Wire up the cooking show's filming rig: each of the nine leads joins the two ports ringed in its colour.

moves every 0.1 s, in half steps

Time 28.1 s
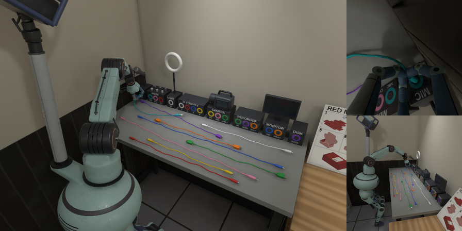C533 R432690601513593533512465593000t500501631i508508631m493500631e429598501

R501500498
Ri477483476m525490474
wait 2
Rt500515485i479485479m523491477
Rt500502494i489491490m512497489
Rt500486501i503498499m498505498
Rt500481503i508501502m492508501
Rt500480503i508503502
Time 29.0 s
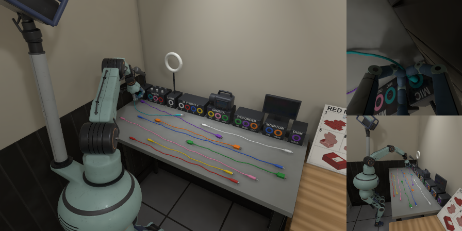C533 R433690602513594533512466593006t500492631i512507631m488502631e429598501

Rt500483502i507503502m496507502
Rt500495500i503502501m499504501
Rt500501499i500501500
R498496499t500504500i499500500
R496486495
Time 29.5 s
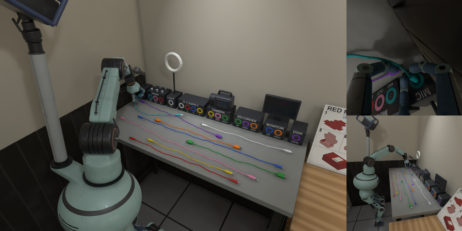C533 R432690601513594533513466593022t500480633i517510633m484509633e429598501

R492472487i499499500
R487458481
R488448469498500499500
R491438454496498499500
R517446446493496500500
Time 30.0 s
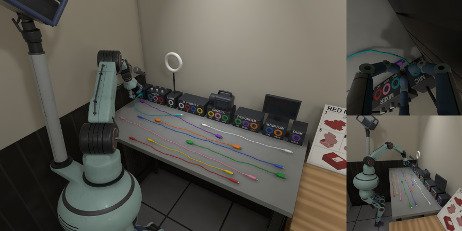C533 R430678594513594532512466593020t500482633i516509633m484509633e429585494

R555468444487496498500
R584488445484494496500
R595498447482492497500
R595502450482492497500
R595502450482492497500
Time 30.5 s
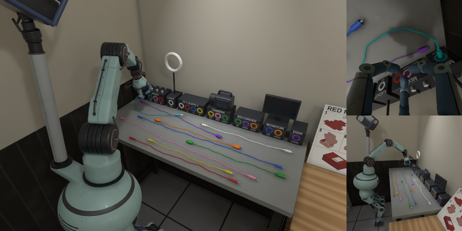C533 R451674579514597520505479598020t500482633i516509633m484509633e438576488

R595500450484492496500
R595500450484492496500
R595502450484492498500
R596502449484492498500
R593506449484494498500
